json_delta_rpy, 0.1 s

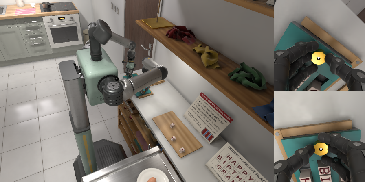R 476 115 72, 0 1 -100, -100 5 0, 20, tips 0 -17 144, 23 7 143, 0 21 147, -23 9 143. L 470 396 72, 0 -1 -100, 83 56 -1, 20, tips 0 18 145, 23 -10 144, 0 -19 147, -23 -9 144. Base. Camera -155 -902 1104, 36 66 -66, 90 -43 6

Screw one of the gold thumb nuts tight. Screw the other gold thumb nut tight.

{"right": {"position": {"x": 0.4, "y": -0.8, "z": 0.0}, "rotation": {"roll": -0.1, "pitch": 0.2, "yaw": -12.1}, "grip": 0.03, "thumb": {"thumb_x": 0.0, "thumb_y": 1.0, "thumb_z": 0.0}, "middle": {"middle_x": 0.0, "middle_y": -0.9, "middle_z": 0.1}, "ring": {"ring_x": 0.0, "ring_y": -1.6, "ring_z": 0.1}}, "left": {"position": {"x": 0.8, "y": 0.3, "z": -0.8}, "rotation": {"roll": 0.0, "pitch": 0.0, "yaw": -12.4}, "grip": 0.04, "thumb": {"thumb_x": 0.0, "thumb_y": -1.6, "thumb_z": -1.0}, "middle": {"middle_x": 0.0, "middle_y": 1.1, "middle_z": -0.8}}}
